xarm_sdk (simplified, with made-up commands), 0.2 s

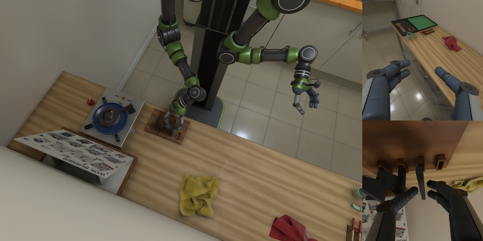R 465 -65 91, 70 -3 -71, 4 100 0, 17, tips 0 -18 145, 12 17 147, -12 17 146. L 240 518 309, 53 63 -57, 76 -65 0, 50, tips 0 34 145, 12 -33 147, -12 -33 147. Base. Camera 866 75 1190, -38 -9 -92, -33 94 4
right.set_servo_cartesian([464.6, -65.0, 90.8, -179.8, 44.8, 177.6])
right.set_gripper_position(117)
right.move_thumb(0.0, -17.5, 145.2)
right.move_index(11.5, 17.1, 146.9)
right.move_middle(-11.5, 16.8, 146.4)
left.set_servo_cartesian([240.1, 517.7, 309.2, -179.6, -55.0, 49.5])
left.set_gripper_position(334)
left.move_thumb(0.0, 33.8, 145.2)
left.move_index(11.5, -32.9, 146.7)
left.move_middle(-11.5, -32.9, 146.7)
base.move(0.0, 0.0, 0.0)

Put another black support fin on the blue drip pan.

right.set_servo_cartesian([464.6, -65.1, 89.8, -179.9, 44.8, 177.5])
right.set_gripper_position(111)
right.move_thumb(0.0, -15.5, 145.2)
right.move_index(11.5, 14.6, 146.4)
right.move_middle(-11.5, 14.9, 146.4)
left.set_servo_cartesian([240.1, 517.7, 309.1, -179.5, -55.1, 49.4])
left.set_gripper_position(335)
left.move_thumb(0.0, 33.7, 145.3)
left.move_index(11.5, -32.5, 146.1)
left.move_middle(-11.5, -32.5, 146.1)
base.move(-0.1, 0.1, 0.0)
